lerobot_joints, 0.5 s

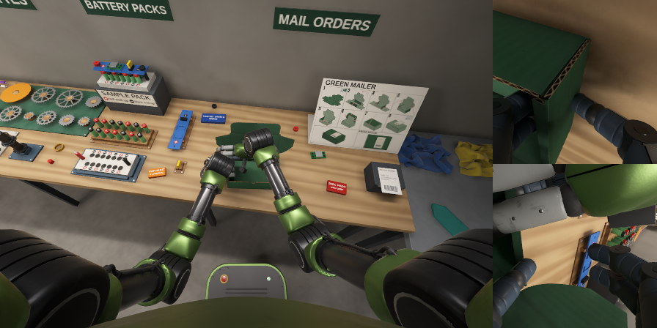R joints -23 13 88 5 -82 -66, 570 96 123, 21 79 -57, -19 61 77, 50, tips 0 -46 148, 12 20 146, -12 21 147. L joints -20 2 94 -26 -88 -60, 528 85 32, 35 -31 -88, -1 94 -33, 5, tips 0 4 143, 12 -16 145, -12 -20 145. Torso joints 748. Base. Head 0 60. Camera 99 2 877, 50 0 -87, 0 -100 0
{"right_j1.pos": -22.9, "right_j2.pos": 13.3, "right_j3.pos": 88.5, "right_j4.pos": 5.1, "right_j5.pos": -81.6, "right_j6.pos": -65.6, "right_grip.pos": 40, "right_thumb_x.pos": 0.0, "right_thumb_y.pos": -46.5, "right_thumb_z.pos": 148.3, "right_index_x.pos": 11.5, "right_index_y.pos": 20.4, "right_index_z.pos": 146.5, "right_middle_x.pos": -11.5, "right_middle_y.pos": 20.6, "right_middle_z.pos": 146.6, "left_j1.pos": -20.2, "left_j2.pos": 1.6, "left_j3.pos": 94.1, "left_j4.pos": -26.2, "left_j5.pos": -88.2, "left_j6.pos": -60.0, "left_grip.pos": 4, "left_thumb_x.pos": 0.0, "left_thumb_y.pos": 4.0, "left_thumb_z.pos": 143.4, "left_index_x.pos": 11.5, "left_index_y.pos": -16.3, "left_index_z.pos": 145.1, "left_middle_x.pos": -11.5, "left_middle_y.pos": -19.7, "left_middle_z.pos": 144.7, "t1.pos": 748.3, "forward.pos": 0.0, "left.pos": 0.0, "turn_left.pos": 0.0, "pan.pos": 0.1, "tilt.pos": 60.1}

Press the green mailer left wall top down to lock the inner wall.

{"right_j1.pos": -13.4, "right_j2.pos": 6.7, "right_j3.pos": 100.1, "right_j4.pos": 8.0, "right_j5.pos": -87.8, "right_j6.pos": -74.3, "right_grip.pos": 21, "right_thumb_x.pos": 0.0, "right_thumb_y.pos": -22.6, "right_thumb_z.pos": 145.9, "right_index_x.pos": 11.5, "right_index_y.pos": 20.8, "right_index_z.pos": 147.0, "right_middle_x.pos": -11.5, "right_middle_y.pos": 20.0, "right_middle_z.pos": 147.1, "left_j1.pos": -20.1, "left_j2.pos": 1.6, "left_j3.pos": 93.1, "left_j4.pos": -26.2, "left_j5.pos": -87.8, "left_j6.pos": -59.7, "left_grip.pos": 0, "left_thumb_x.pos": 0.0, "left_thumb_y.pos": -1.1, "left_thumb_z.pos": 142.4, "left_index_x.pos": 11.5, "left_index_y.pos": -6.3, "left_index_z.pos": 141.1, "left_middle_x.pos": -11.5, "left_middle_y.pos": -1.8, "left_middle_z.pos": 137.7, "t1.pos": 748.4, "forward.pos": 0.0, "left.pos": 0.0, "turn_left.pos": 0.0, "pan.pos": 0.1, "tilt.pos": 60.1}
